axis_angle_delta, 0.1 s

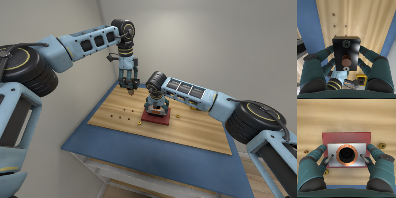R 568 30 937, 31 -3 -95, -8 -100 0, 95, tips 19 -55 131, 19 56 131, -19 56 131, -19 -54 132. L 581 174 1086, 0 0 -100, 100 -8 0, 50, tips 19 33 131, 19 -33 131, -19 -33 131, -19 33 131. Base. Camera 139 14 1385, 74 11 -67, 15 -99 0

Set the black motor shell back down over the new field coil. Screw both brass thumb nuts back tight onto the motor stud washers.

right position: -0.1 0.0 1.4; gripper: 10.1; thumb: 0.0 -0.3 0.0; index: 0.0 0.2 0.0; middle: 0.0 0.2 0.0; ring: 0.0 -0.5 0.0
left position: 0.0 0.0 0.2; rotation: 0.98 -0.14 -0.13 0.1; gripper: 3.5; thumb: 0.0 -1.9 -0.4; index: 0.0 3.2 -1.1; middle: 0.0 3.2 -1.1; ring: 0.0 -3.0 -0.9
base: 0.0 0.0 0.0
